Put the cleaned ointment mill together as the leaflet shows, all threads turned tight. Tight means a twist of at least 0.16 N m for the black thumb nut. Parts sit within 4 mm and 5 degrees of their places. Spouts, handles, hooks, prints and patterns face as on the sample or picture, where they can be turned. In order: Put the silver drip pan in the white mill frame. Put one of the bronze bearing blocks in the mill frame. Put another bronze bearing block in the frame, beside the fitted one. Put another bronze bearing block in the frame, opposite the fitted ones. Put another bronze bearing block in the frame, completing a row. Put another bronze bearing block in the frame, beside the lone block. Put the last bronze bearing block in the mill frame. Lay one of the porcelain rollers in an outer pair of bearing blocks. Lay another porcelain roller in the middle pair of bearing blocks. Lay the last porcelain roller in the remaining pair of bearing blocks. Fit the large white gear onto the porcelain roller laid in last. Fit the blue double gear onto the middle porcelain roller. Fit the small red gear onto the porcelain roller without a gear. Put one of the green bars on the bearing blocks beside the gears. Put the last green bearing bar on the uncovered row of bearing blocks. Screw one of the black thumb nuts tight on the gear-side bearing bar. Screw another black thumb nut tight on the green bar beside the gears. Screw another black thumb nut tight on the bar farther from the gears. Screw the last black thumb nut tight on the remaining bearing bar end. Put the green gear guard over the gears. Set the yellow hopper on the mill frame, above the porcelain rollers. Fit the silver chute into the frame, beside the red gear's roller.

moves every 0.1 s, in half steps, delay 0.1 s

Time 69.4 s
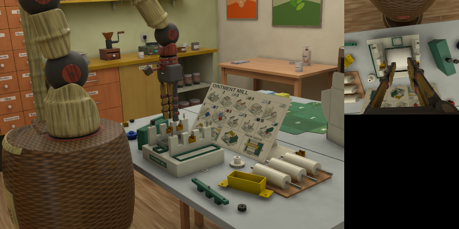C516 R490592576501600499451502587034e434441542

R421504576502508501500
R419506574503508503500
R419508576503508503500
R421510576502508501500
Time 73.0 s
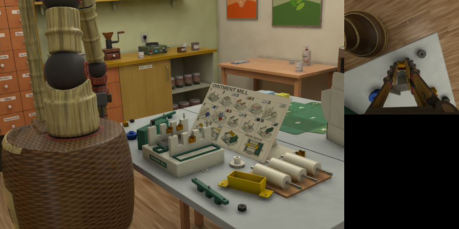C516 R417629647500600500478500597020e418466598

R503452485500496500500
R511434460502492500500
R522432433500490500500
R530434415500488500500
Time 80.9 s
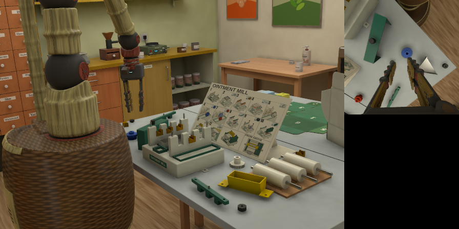C516 R453601640501600499401501511034e433450578

R456528594502462501500
R456530594502462501500
R456532592502460501500
R457536588502460501500
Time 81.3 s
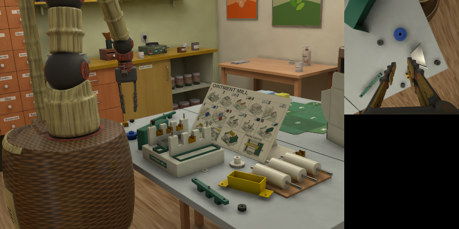C516 R445607658501600499401501487034e431457590

R461540581502464501500
R469542569502468501500
R478540548504474501500
R487536525504482501500
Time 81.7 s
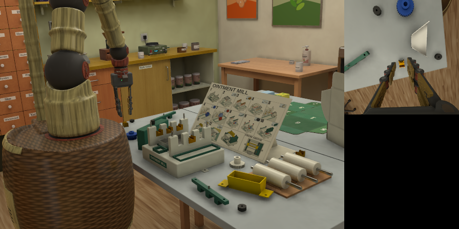C516 R438617676501600499408500460034e428469606

R494520508502490501500
hold
R500498498502500500500
R500498498
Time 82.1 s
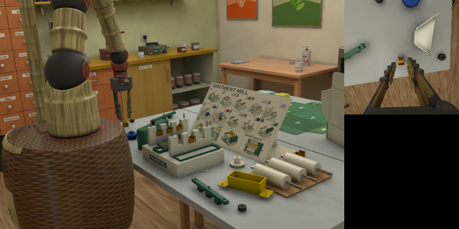C516 R437620677500600500410500456034e428471608

hold
R500498498
R500510498
R500524498
R500530498
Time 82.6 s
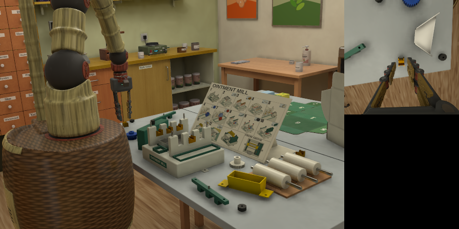C516 R437622677500600500410500456034e428473610

R500526498500500500475
R501520496
R499514496
R500506498
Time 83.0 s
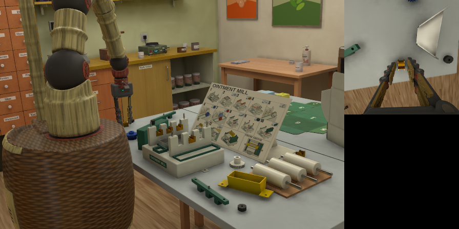C516 R437628677500600500410500457034e428476612

hold
hold
hold
hold
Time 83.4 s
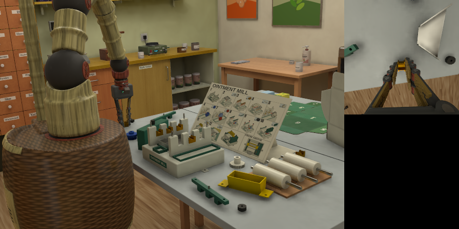C516 R437629677500600500410500456020e429477612

hold
hold
hold
R499494496
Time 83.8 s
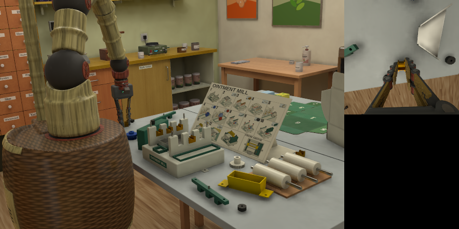C516 R437629677500600500410500456019e429477612

hold
hold
hold
R503474493500504500500
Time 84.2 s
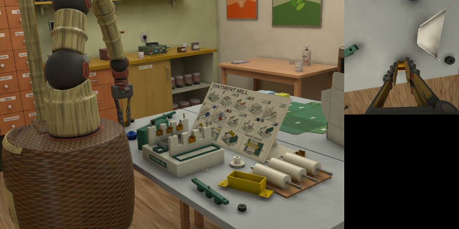C516 R437629677500600500410500456019e428476612

R509450484500508500500
R527436459502516500500
R546438434500526500500
R557444419500530500500
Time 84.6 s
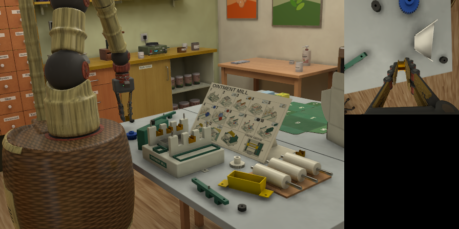C516 R441619671500600501406501465019e429470606

R559450417498530500500
R560456414498532500500
R562458412498532499500
R561460410498530499500
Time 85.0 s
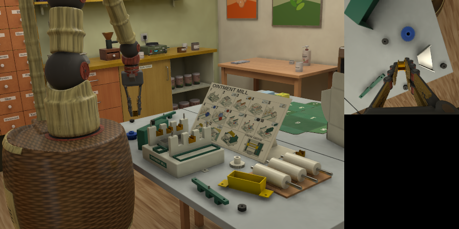C516 R456608651500600501400500490019e436457588

R561462410498530499500
R563466409498532499500
R563466409498532499500
R563468409498530500500
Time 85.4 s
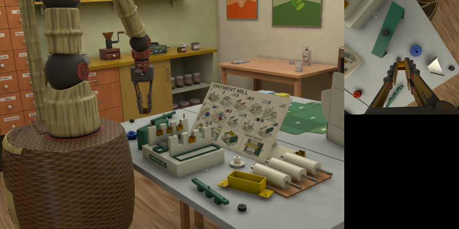C516 R467602634500600501401500510019e438451577

R565468409498530500500
R565470409498532499500
R565472409498532499500
R563474408498532499500
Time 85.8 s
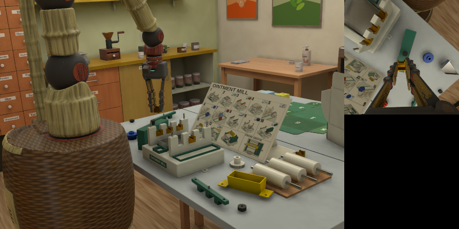C516 R483595613499600501407499536019e441445560

R565474407498532499500
R565476407498530499500
R567478407498530499500
R567482407498532499500
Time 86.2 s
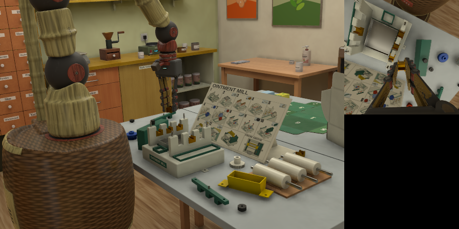C516 R496591594499600501417499556019e442443551

R567486407498532499500
R567490407496532499500
R567496407496530499500
R560508414498528499500
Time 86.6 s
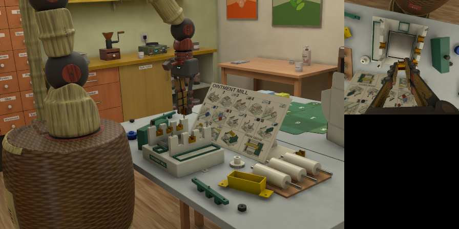C516 R508589577499600501430499572019e445443546

R550520425498526499500
R533530449498520499500
R519532475498512499500
R506520490
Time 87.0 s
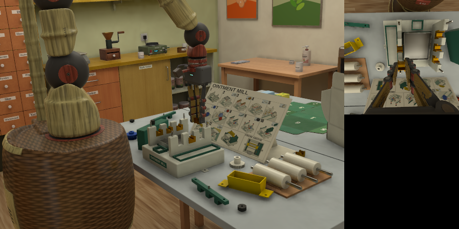C516 R518596563499600500444500583019e454446543

R501506498500502498500
hold
hold
hold
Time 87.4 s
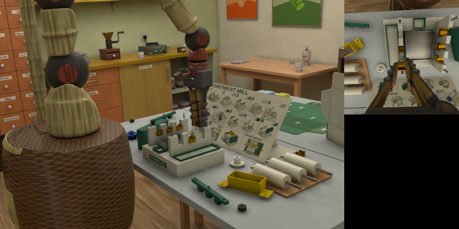C516 R518597563500600500445500583019e455446544

hold
hold
R498498500
hold
hold
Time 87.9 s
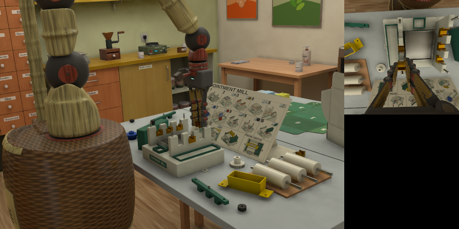C516 R518597563500600500445500583019e455446544

hold
R500500498
R498504499
R498506499
R498506499
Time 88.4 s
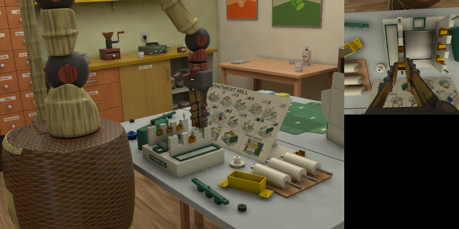C516 R518598563500600500445500583019e456447544

R500506498
R500508498
R500508498
R498508499
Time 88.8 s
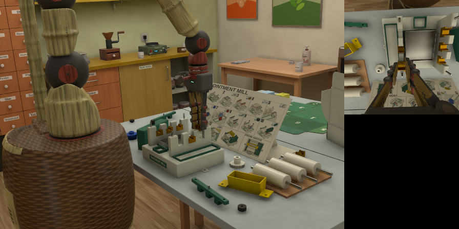C516 R518600563500600500444500583019e457448544

R498506499
R500506498
R500508498
R500508498
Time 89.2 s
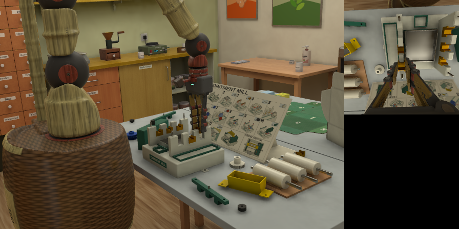C516 R518602563500600500444500583019e459449545

R500506498
R498506499
R498508499
R500508498
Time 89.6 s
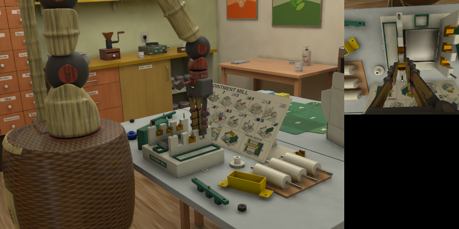C516 R518604563500600500444500583019e460450545

R500508498
R500508498
R500506498
R500506498
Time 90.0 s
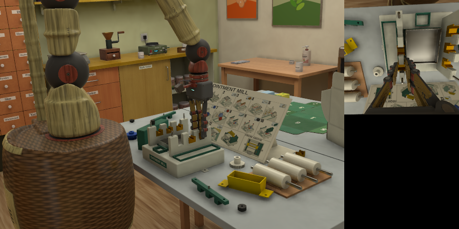C516 R518607563500600500444500583019e462451546

R498504499
hold
hold
R500498498
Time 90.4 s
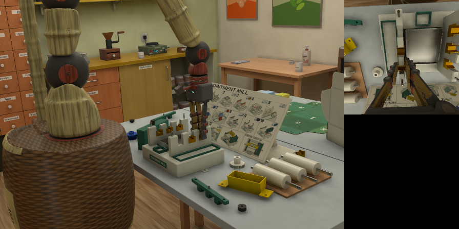C516 R518608563500600500444500583019e463451546

R500498498500500500514
hold
hold
hold
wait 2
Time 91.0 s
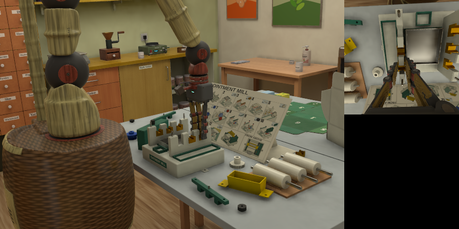C516 R518608563500600500444500583026e463452546

R498498499
hold
hold
hold
R500472500
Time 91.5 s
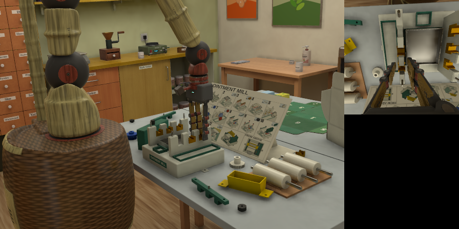C516 R518608563500600500444500583034e463452546

R500444500
R501412504
R506398509499498502500
R530400524497498505500
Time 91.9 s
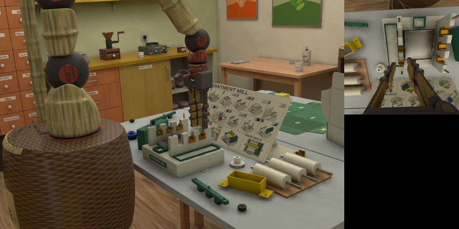C516 R519592564500600499444501583034e452445543

R556416536497498505500
R578434544497498505500
R591446540497500505500
R598458535497500505500
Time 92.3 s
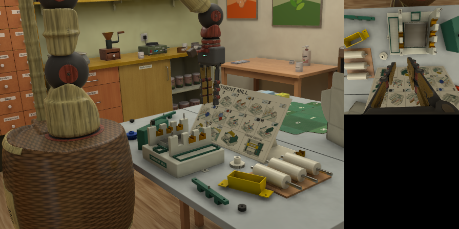C516 R534577573497600497444501583034e458445546

R603464530497498505500
R604468525497498505500
R607470520497498503500
R608474516499498502500
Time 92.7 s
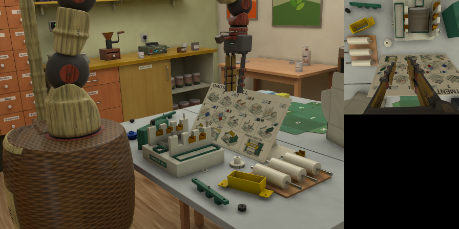C516 R554571578493600494443500582034e470450551

R609478512499498502500
R610484505499498502500
R611488501496498501500
R611496493496500501500
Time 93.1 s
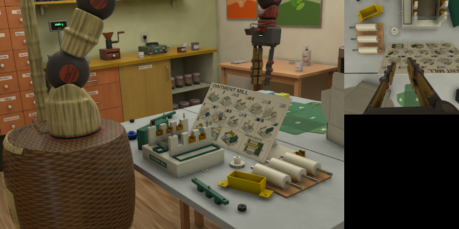C516 R578567581490599492442500581034e488461555

R610504487499500502500
R602520479499498502500
R592534473498498500500
R572558465496498501500
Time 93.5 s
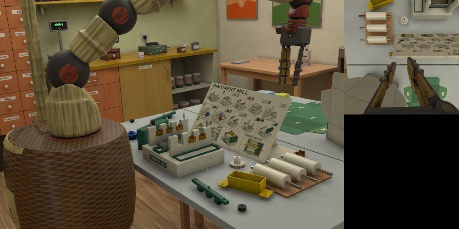C516 R604571577487599490441500581034e512487557

R554580459496498501500
R530598460497498503500e548612493
R508604465
R493608469496500501500
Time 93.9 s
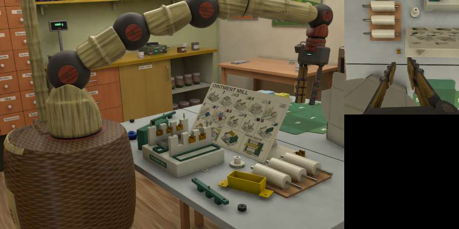C516 R612588570484598488440500580034e520503555

R486606475496498501500
R481604480497498503500
R479592482
R483572488499500502500
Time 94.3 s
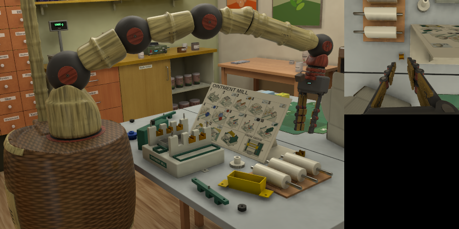C516 R610611565482597486439500580034e523512554

R486548491
R491526496
hold
hold
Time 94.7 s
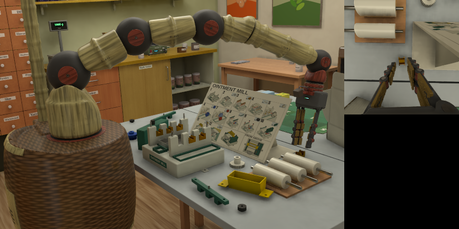C516 R608621563481597485439500580034e524516553

hold
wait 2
R494494501
hold
hold
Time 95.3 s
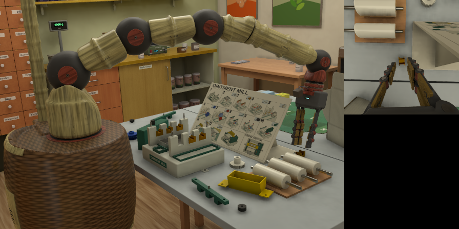C516 R608621563481597485439500580034e523516553

hold
R493510497500498500500
R491520496500496500500
R490526494
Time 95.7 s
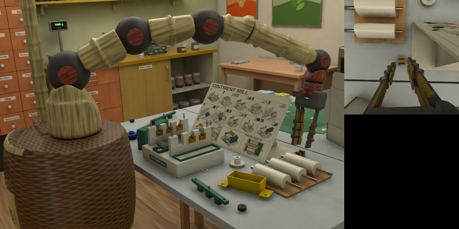C516 R607621563481597485439500579034e523516553

R493520496500498500475
R491516498
R493512497
hold
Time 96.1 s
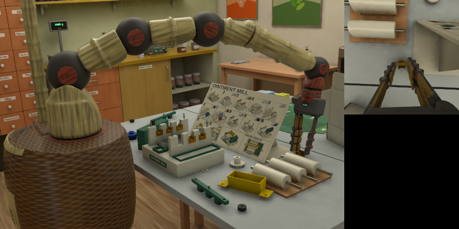C516 R606627562481597485438500578034e524518553

hold
hold
R496496501
hold
